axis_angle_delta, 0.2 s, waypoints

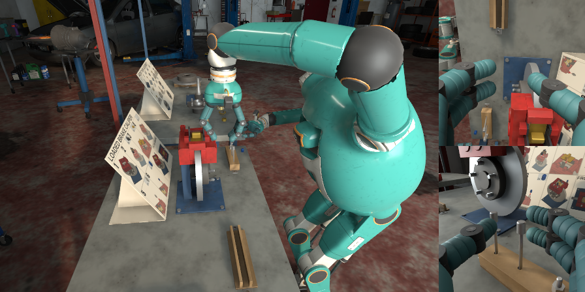R 331 -287 127, 74 67 2, 67 -74 1, 27, tips 0 -23 146, 12 22 146, -12 22 146. L 460 169 363, 1 0 -100, 100 1 1, 30, tips 0 24 145, 12 -23 147, -12 -23 147. Base. Camera 525 795 686, -8 -87 -49, -100 9 -1

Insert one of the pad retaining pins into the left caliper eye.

right position: 0.5 0.2 -3.3; rotation: 0.05 0.02 -1.00 11.8; gripper: 2.8; thumb: 0.0 0.0 -0.1; index: 0.0 0.0 0.0; middle: 0.0 0.0 0.0
left position: 0.0 -0.1 -0.1; rotation: -0.34 0.07 -0.94 0.5; gripper: 3.0; thumb: 0.0 0.0 0.0; index: 0.0 0.0 0.0; middle: 0.0 0.0 0.0
base: 0.1 0.0 0.0
